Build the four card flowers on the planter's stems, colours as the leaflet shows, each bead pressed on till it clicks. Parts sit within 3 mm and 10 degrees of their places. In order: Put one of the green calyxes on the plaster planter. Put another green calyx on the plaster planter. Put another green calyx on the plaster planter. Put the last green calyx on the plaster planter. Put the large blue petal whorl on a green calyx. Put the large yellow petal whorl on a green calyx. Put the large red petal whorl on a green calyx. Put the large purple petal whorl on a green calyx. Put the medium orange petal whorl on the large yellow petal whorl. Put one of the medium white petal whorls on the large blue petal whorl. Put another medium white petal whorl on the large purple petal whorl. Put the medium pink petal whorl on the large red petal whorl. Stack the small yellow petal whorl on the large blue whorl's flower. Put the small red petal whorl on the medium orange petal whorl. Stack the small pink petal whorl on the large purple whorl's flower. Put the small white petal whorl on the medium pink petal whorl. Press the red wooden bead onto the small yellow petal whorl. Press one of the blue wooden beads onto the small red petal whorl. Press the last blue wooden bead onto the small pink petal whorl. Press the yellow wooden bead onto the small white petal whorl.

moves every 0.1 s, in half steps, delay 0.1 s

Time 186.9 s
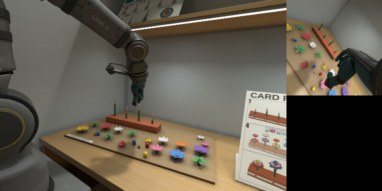C509 R496534386500600500518500598025t513513591i513564591m505536563e439459312

R424600557502468501500t500499500i499502500
R424598557502468501500
R423596559502468501500
R423592559500468500500i500501501
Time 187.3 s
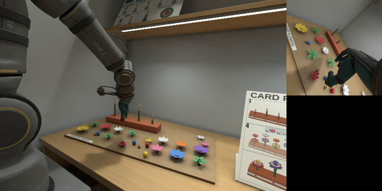C509 R483552396500600500498500600023t513515590i513564591m505536562e446460320

R432574551500474500500
R447552539500480500500
R470526521
R486510510
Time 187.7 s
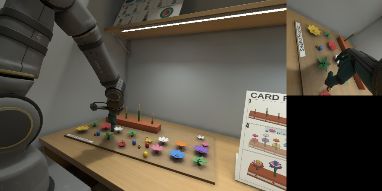C509 R470566405500600499482501598024t513514590i513565592m505536562e453463331

hold
hold
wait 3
R504498499500498500500
hold
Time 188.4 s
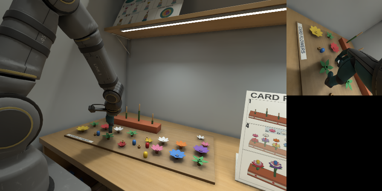C509 R468567406500600500480500598024t513514590i513565592m505536562e454464332

hold
hold
hold
R499516502
R499530504
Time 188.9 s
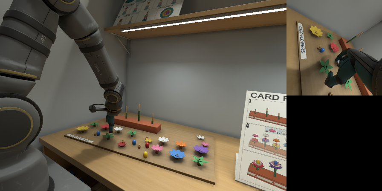C509 R469567406500600500479500598024t513514590i513565592m505536562e454464332

R499540504
R501536503
R503524499
hold
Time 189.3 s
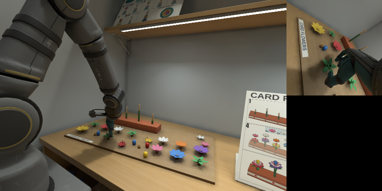C509 R468573407500600500479500598024t513514590i513565592m505536562e457466336

hold
R500500500t500502500i500497500
Rt501504500i501495500
Ri501495500
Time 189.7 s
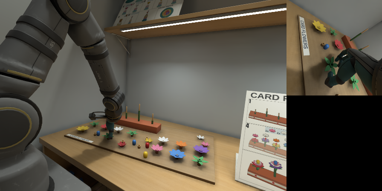C509 R468574406500600500479500598024t513514590i513564592m505536562e458466337

Rt501503500i501495500
Rt500502500i500495500
Rt500502500i500495500
Rt500503500i500495500
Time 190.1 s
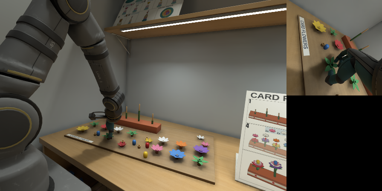C509 R468574407500600500479500598016t514518590i514558592m505536562e458466337

Rt501503500i501495500
Rt500499500i500499499
Rt500501499i500498498m500500499
Rm501500498
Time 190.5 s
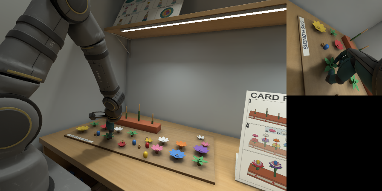C509 R468574407500600500479500598014t514519591i515555592m505536562e458466337

Rt500503500i500497500m501500497
Rt500502500
Rm500500498
Rm500501498
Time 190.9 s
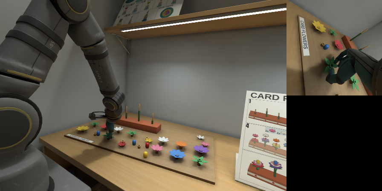C509 R468574407500600500479500598012t514521590i515554592m506536559e458466337

hold
R502500501
R502486501
R503468503500502500500
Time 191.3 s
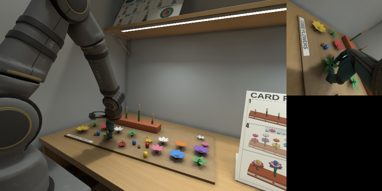C509 R468574407500600500479500598012t514521591i515554592m506537557e458466337

R508438522500514500500t500502499i500497499
R513414542500526500500
R521408568500536500500
R524412584500538500500
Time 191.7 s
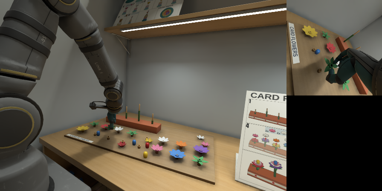C509 R470563411500600499488501599012t514521591i515554592m506537557e453464333

R529424596502540501500
R531432601502540501500
R532442606500540500500
R533448610500540500500
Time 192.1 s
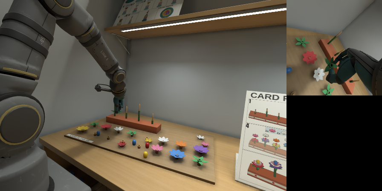C509 R475550427500600500512500599012t514521591i515554592m506537557e449464337

R534458613500540500500
R534470613503540499500
R529486594503534499500
R522500573503524499500
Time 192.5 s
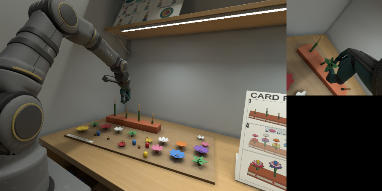C509 R480543447500600499534501594012t514521591i515554592m506537557e445471351

R514504541502514501500
hold
hold
hold
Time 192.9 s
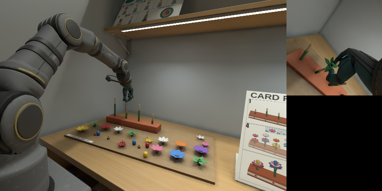C509 R482544454500600500542500591012t514521591i515554592m506537557e444478359

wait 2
R503512499496500494500
R503524499493502489500
R503536499
R503538499
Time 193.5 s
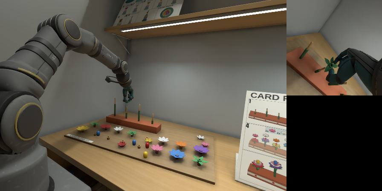C509 R482545454503600498543501590012t514521591i515554592m506537557e443479360

R501544498
R501552498
R500552500
R502544501t500502499
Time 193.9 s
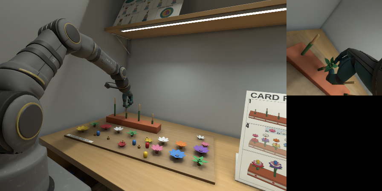C509 R483553454505600497543501590012t514521591i515554592m506537557e443481362

R503528499t500500499i500500499m500500501
Rt499496500i499506500m500499503
Rt499493500i499510500m500500505
Rt499493501i498511500
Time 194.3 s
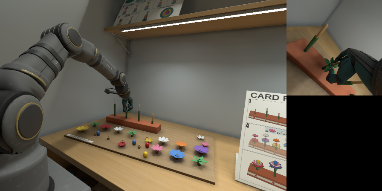C509 R483559454505600497543501590013t514521590i515555591m506537558e443483364

Rt500495500i499506500
Rt500498500
hold
hold
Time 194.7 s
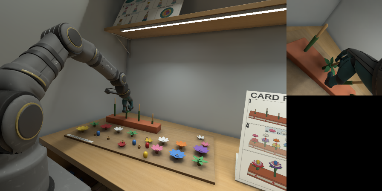C509 R483559454505600497543501590025t513514591i513565592m506537562e443483364

hold
R500478500
R499456497498498499500
R485432487500492500500
R467428472499482502500
R439448456501472503500
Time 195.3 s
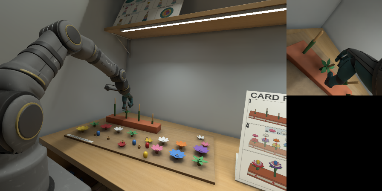C509 R482553454505600497542501591025t513514591i513565592m506537562e443481362

R418480449501464504500
R403512448501458504500
R400530454501458504500
R400544460501458504500
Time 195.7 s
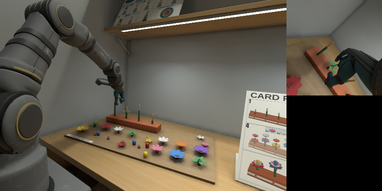C509 R469548446504600498523501597025t513514591i513565592m506537562e442471351

R401554467501458504500
R406564477501458504500
R415570488501458504500
R437566500499466504500
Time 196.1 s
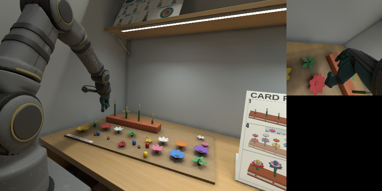C509 R452557440502600500498500600025t513514591i513565592m506537562e444469347

R459554507499474504500
R480532508
R492514506501494503500
hold
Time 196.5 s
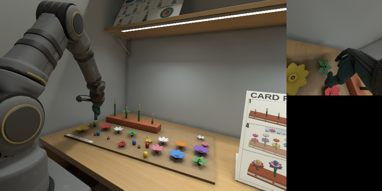C509 R442567440501600499481501598025t513514591i513565592m506537562e449473352

hold
hold
R503514499
R503530499
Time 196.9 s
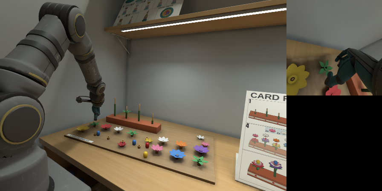C509 R442567441500600500480500598025t513514591i513565592m506537562e450473353

R503542497
R503538499
R501524498
hold
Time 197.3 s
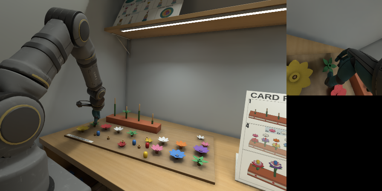C509 R442573440500600500480500598025t513514591i513565592m506537562e452476355

hold
Rt500503500i500497500
R502500501t501505500i501495500
Ri501495500
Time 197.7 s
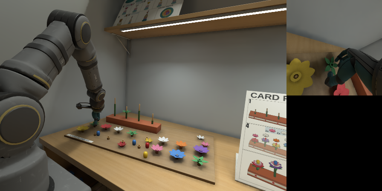C509 R442574440500600500480500598023t513515591i513563592m506537562e452476356

Ri501495500
Ri500495500
Rt500501500i501495500
Rt500503500i501495500
